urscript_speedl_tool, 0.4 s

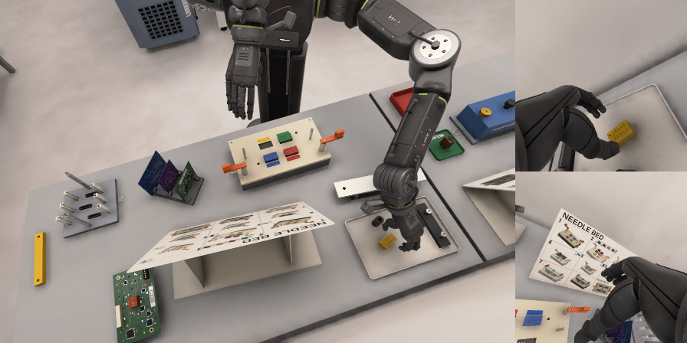R -41 451 421, 0 100 0, -22 0 -98, 81, tips 13 -10 103, 18 89 104, 3 90 105, -11 90 102, -24 88 86. L 316 724 169, -1 100 -1, -60 0 80, 46, tips 12 -10 105, 20 -69 105, 5 -69 105, -8 -34 56, -18 -33 50. Base. Camera 794, -6 89 46, 100 7 0

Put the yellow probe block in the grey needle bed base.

speedl(in_tool([0.000, 0.000, 0.000, 0.00, 0.00, 0.00]), a=5) # right
rq_move(0) # right
set_thumb([0.000, 0.000, 0.000]) # right
set_index([0.000, 0.000, 0.000]) # right
set_middle([0.000, 0.000, 0.000]) # right
set_ring([0.000, 0.000, 0.000]) # right
set_little([0.000, 0.000, 0.000]) # right
speedl(in_tool([0.001, 0.001, 0.081, 0.00, -0.04, 0.03]), a=5) # left
rq_move(157) # left
set_thumb([0.000, -0.013, 0.000]) # left
set_index([0.000, 0.016, 0.000]) # left
set_middle([0.000, 0.016, 0.000]) # left
set_ring([0.000, 0.000, 0.000]) # left
set_little([0.000, 0.000, 0.000]) # left
set_base([0.000, 0.000, 0.000])
